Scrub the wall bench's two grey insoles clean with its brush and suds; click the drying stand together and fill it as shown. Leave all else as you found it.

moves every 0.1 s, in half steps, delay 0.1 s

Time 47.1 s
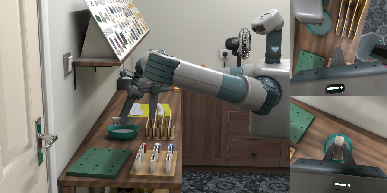C513 R471639739459591492481500598033e549601808 L506627709494598519596500528000e514557611

hold
hold
hold
R503506502
R506514502
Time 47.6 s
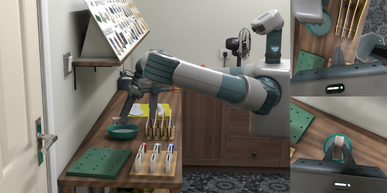C513 R471639739459591492481500598033e549601808 L506627709494598519596500528000e514557611

R506532502
R506546502
R505556504
R503554502e508530506
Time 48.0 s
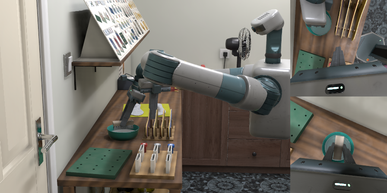C513 R471645739459591492481500598033e550604809 L506627709494598519596500528000e514557611

R503542502
R502526501
R503512500
hold
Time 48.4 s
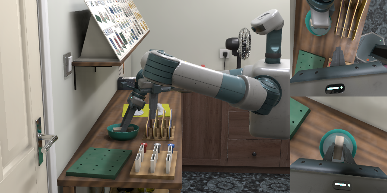C513 R471652739459591492481500598033e551608809 L506627709494598519596500528000e514557611

R503496500
R503490502
R503478502
R503470502
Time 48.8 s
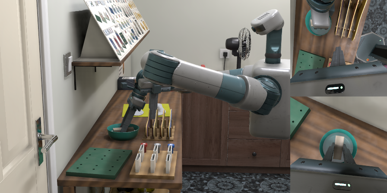C513 R471652739459591492481500598033e551608809 L506627709494598519596500528000e514557611

R503468500
R503474500
R502482501
hold
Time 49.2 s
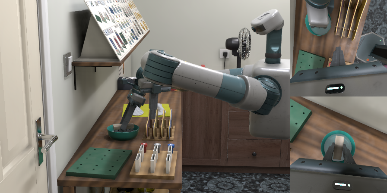C513 R471647739459591492481500598033e551606809 L506627709494598519596500528000e514557611

hold
hold
hold
hold
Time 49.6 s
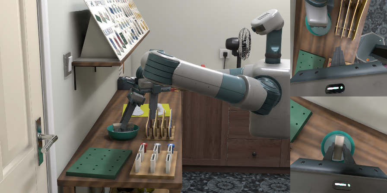C513 R471647739459591492481500598033e550605809 L506627709494598519596500528000e514557611

hold
hold
hold
R503492500
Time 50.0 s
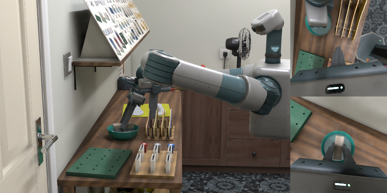C513 R471647739459591492481500598033e550605809 L506627709494598519596500528000e514557611

R503484500 L503498502
R502470504 L512498514503500502500
R503462510500496503500 L522500530508498509500
R501458521502492504500 L536504561516494515500
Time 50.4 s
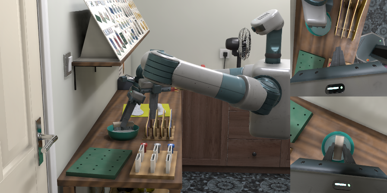C513 R471644739459591492481500598033e550604809 L507627710494598520596501528000e514557612

R501460531504486505500 L547504593524492521500e485486555
R502468542505484506500 L551502626529488525500
R505476552505482506500 L552498647532488525500
R507480559505484506500 L549492662532486525500
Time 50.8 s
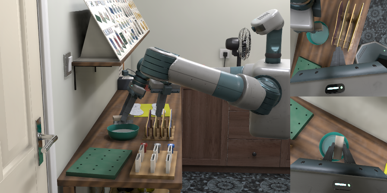C513 R471638745456590491474497596033e552601813 L514628726480593532594509533000e512555620

R508482562505486504500 L546488665534486524500
R510482559506490502500 L543486666538486527500e485504666
R512484560506492499500 L545486664542486528500e492518669
R514484559506494499500 L543492660545486527500e499540674
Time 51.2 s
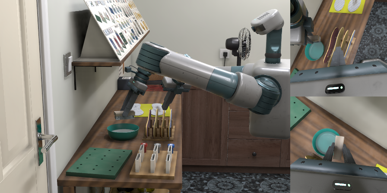C513 R472636755455589490466493594033e556600821 L521627753464581546589515543000e508553646

R516484561504496498500 L541500656546486526500e503562672
R518484565504498498500 L532514651546488523500e507586663
R520484572505500496500 L522526644542488520500e509594644
R526486587505502494500 L509538631537492514500e515602621
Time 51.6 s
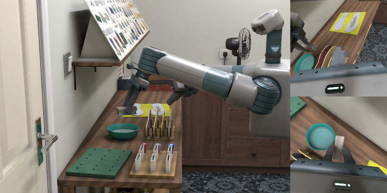C513 R474633766456590491464491593033e560599827 L527628780449562560583515554000e508560675

R533486604505504494500 L499544618529494508500e514596592
R540488625503504492500e560488567 L491546602523496503500e513584568
R545492641505506494500e569494571 L487542589516496499500
R547498651504508495500e579498574 L482538575510498497500
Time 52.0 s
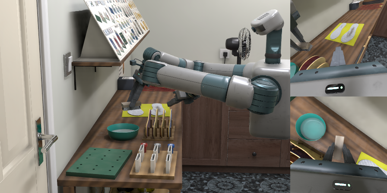C513 R480631784459591494465490593033e568597837 L527635800445549568580509559000e511575693

R549506655502510497500e589508574 L481534564506498495500
R549512658500510500500e593508573 L477528556502500494500
R549516658499508502500 L478524551501500493500
R548520657498508503500 L477522548499500492500
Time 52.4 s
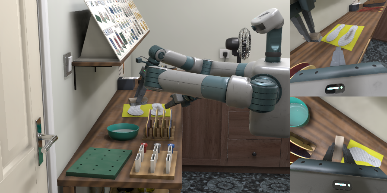C513 R488633811460592497470490595033e583597850 L524641812446548569580504560000e513583700

R546520655496508505500 L477516548497500490500
R548522654496508505500 L477510548495500491500
R549520655498508503500 L476504547491500488500
R552520655496508502500 L474498543487502487500
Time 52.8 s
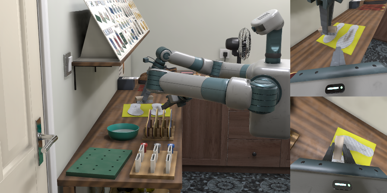C513 R495637838458591497474492596033e600600860 L520644821448553567580501560000e514586704

R553518656496508499500e570500527 L475494539485502486500
R553518656496510499500 L478492531486502489500
R555516654494510498500 L482494524487502490500e514482518
R553520643494512498500 L487500513e512486517
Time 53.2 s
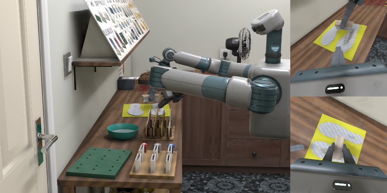C513 R504641865458591496479495598033e613601866 L516644828453562563581500559000e517583707

R548522627493512499500 L492504507e507496511
R539520596494510501500
R528514565496508502500
R515508532 L501498498
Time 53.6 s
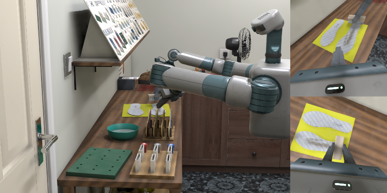C513 R511645886458591494485500599033e620601868 L515645829455564562581500559000e518581709

hold
hold
hold
hold
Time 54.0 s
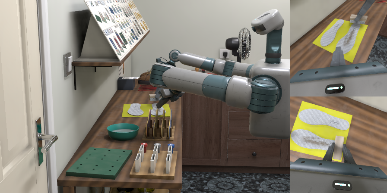C513 R512646889458590494486500599033e621601868 L515645829455564562581500559000e518581709

hold
hold
R501496496 L499496494
R499496494
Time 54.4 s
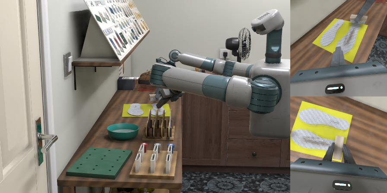C513 R513646889458590494486500599033e621601868 L515645829455564562581500559000e518581709

hold
hold
hold
R503500490 L501504498
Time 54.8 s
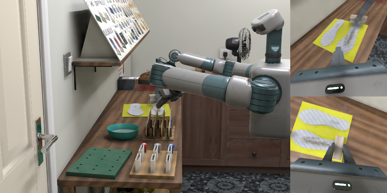C513 R512646888458590494486500599033e621601868 L514645829455564562581500559000e518581709

R502508481 L499512502
R501518470 L494524505
R499526466 L491534508
R499528472 L491538508
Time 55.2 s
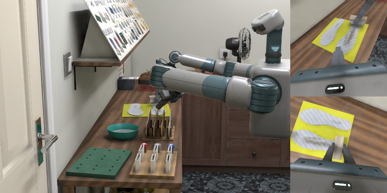C513 R512648885458590494486500599033e622602868 L514648830455564562581500559000e518583709

R500526480 L494538508
R501520488 L496530505
R502514494 L500524500
L501514498500500500500
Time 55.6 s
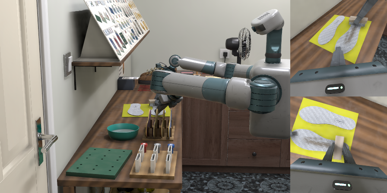C513 R512652882458590494486500599033e623604868 L512654831455564562581500559000e519588711

L501510498
hold
hold
hold
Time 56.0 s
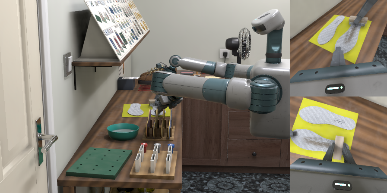C513 R512652882457590495486499599033e623605868 L512654832455564562581500559000e519590711

L501514496
R501504496 L501516496
R500506477 L501520496e504508505
R501508453 L501522496e504508505
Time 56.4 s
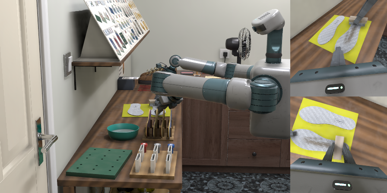C513 R512652882457590495486499599033e623605868 L512655832454563563581500559000e519590711

R500508416 Le505506509
R500508386
R501506369
R501506362e494506498
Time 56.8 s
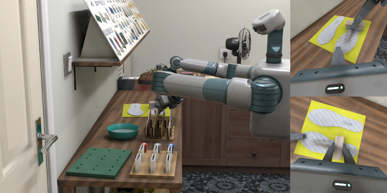C513 R512652869457590495487499599033e625605868 L512655832454563563581500559000e519589711

R501506362e485504496
R501506369
R501506402
R501506443
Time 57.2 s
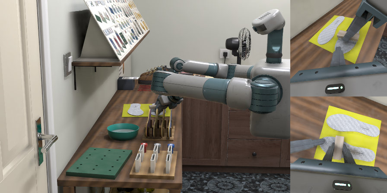C513 R512652847457590495487499599033e623606868 L512655831454563563581500559000e519589711

R501506493
R500506533 L501522498
R500506561
R500506568
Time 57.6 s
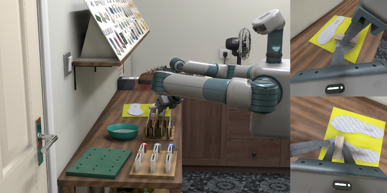C513 R512652846457590494486500599033e622606868 L512655831454563563581500559000e519589711

R500506520
R501506463
R500506434 L501522496
R501506440
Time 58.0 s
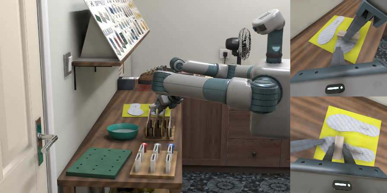C513 R512652848457590495487499599033e623606868 L512655832454563563581500559000e519589711

R501506476
R502506514
R502506560
R501506602
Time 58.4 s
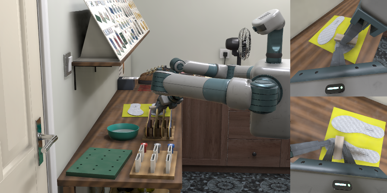C513 R512652845457590494486500599033e622607867 L512655832454563563581500559000e519589711

R500508630e512490504
R500508637
R500508640
R502508634
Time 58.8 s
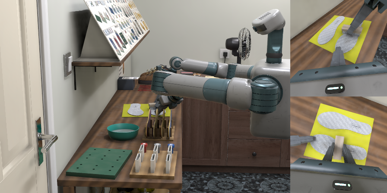C513 R512652864457590493486501599033e624605868 L512655831454563563581500559000e519589711

R503508601
R501508554
R501508486
R503508428
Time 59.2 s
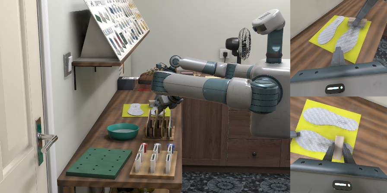C513 R512652879457590494486500599033e623605868 L512655831454563563581500559000e519589711

R503508383500500497500
R502506364e498506499
R501506359e490506497
R502506364e481506495
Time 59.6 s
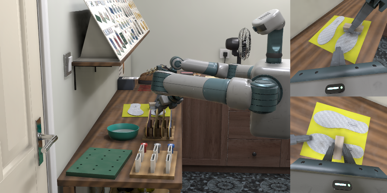C513 R512652862457590496487499599033e625606868 L512655832454563563581500559000e519589711

R503506383e481506495
R502506410
R501506450
R500506490
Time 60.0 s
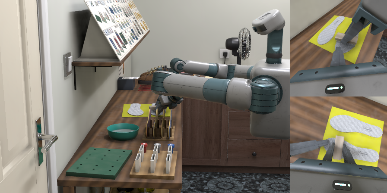C513 R512652844457590495487499599033e623606868 L512655832454563563581500559000e519590711

R499506540
R501506574
R501508574
hold
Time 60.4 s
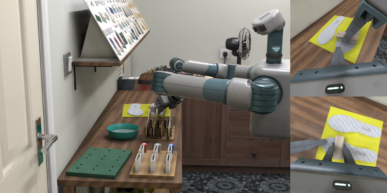C513 R512652850457590493486500599033e623606868 L512655831454563563581500559000e519590711

hold
hold
hold
R501508488
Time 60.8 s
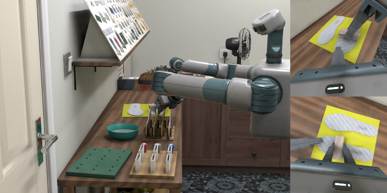C513 R512652853457590494486500599033e624606868 L512655831454563563581500559000e519590711

R502508468
R503508441
R503506424
R501506440
